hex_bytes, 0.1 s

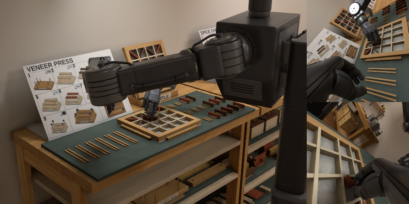R -10 656 1592, -26 96 -12, -1 -13 -99, 2, tips 12 32 105, 18 47 105, 4 47 104, -8 33 56, -18 33 51. L -150 541 1382, 0 100 0, -2 0 -100, 13, tips 13 -27 105, 20 -52 106, 5 -52 105, -8 -34 56, -18 -33 50. Base. Camera 705, 0 35 94, 100 0 0

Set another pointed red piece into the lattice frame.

8017F982280184780AFFF800800800800800800800800800800800800800800800800800800800800800D74800800800800800800800800800800800800800800800800800800
